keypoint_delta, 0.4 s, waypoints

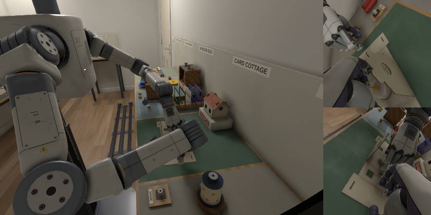R 40 465 474, -1 100 8, -11 -8 99, 27, tips 16 18 106, 16 76 108, 6 43 75, -10 40 66, -21 39 60. L 30 482 623, 17 98 3, -15 0 99, 69, tips 15 10 124, 15 -104 124, 6 -44 73, -10 -40 65, -22 -40 56. Base. Camera 504, -2 47 88, 100 5 0

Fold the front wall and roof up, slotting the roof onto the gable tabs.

R500503501500500503500500495t500500500i500500500m500500500r500500500l500500499 L500488500502500486498500516t500490501i500508501m500500501r500500502l500501503
